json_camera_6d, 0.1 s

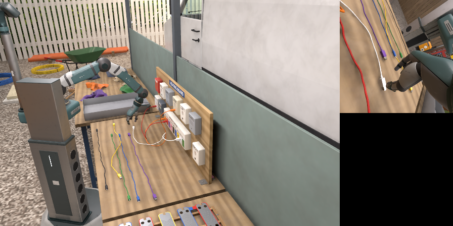R -286 68 2102, -5 81 59, -76 35 -55, 26, tips 15 18 125, 15 75 125, 6 43 74. Base. Camera 964, -4 -91 -40
{"arm": {"position": [-0.286, 0.068, 2.102], "rotation": [0.647, 0.479, -0.593, -0.760, 0.349, -0.547], "gripper": 0.026, "thumb": [0.015, 0.018, 0.125], "index": [0.015, 0.075, 0.125], "middle": [0.006, 0.043, 0.074]}, "base": [0.000, 0.000, 0.000]}

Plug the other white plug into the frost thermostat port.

{"arm": {"position": [-0.292, 0.074, 2.105], "rotation": [0.649, 0.477, -0.593, -0.759, 0.349, -0.549], "gripper": 0.027, "thumb": [0.015, 0.018, 0.125], "index": [0.015, 0.076, 0.125], "middle": [0.006, 0.043, 0.074]}, "base": [0.000, 0.000, 0.000]}
